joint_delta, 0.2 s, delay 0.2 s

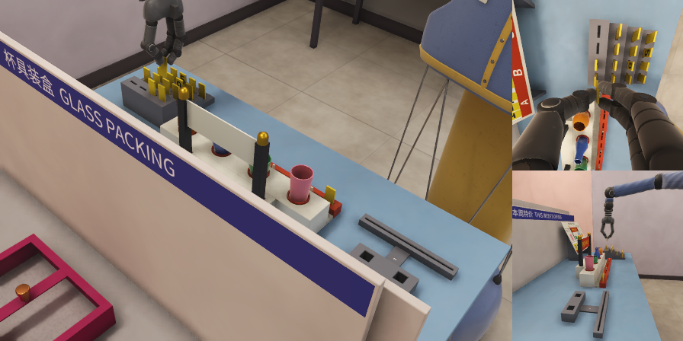R joints 118 56 -125 97 -74 11 -67, 777 -497 211, 5 0 -100, -96 -26 -5, 0, tips 0 -12 176, 15 10 178, -15 11 178. Torso joints 694. Base. Camera 1329 680 942, -45 -61 -65, -83 56 6

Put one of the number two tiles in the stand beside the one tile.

R491487528611520465624500t500509496i500493497m500493498 B500500500
